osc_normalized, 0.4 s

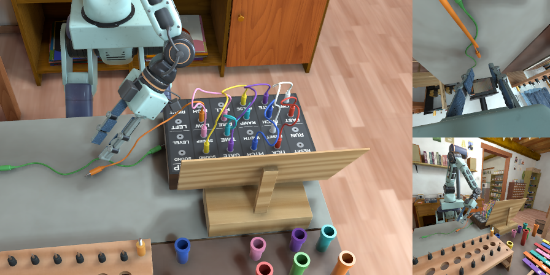R 482 -6 89, 28 -63 -72, 93 36 4, 44. Base. Camera 1192 105 933, -64 11 -76, 11 99 5

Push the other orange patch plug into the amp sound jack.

[0.005, -0.010, -0.058, -0.085, 0.031, 0.090, 0.36, 0.000, 0.000, 0.000]
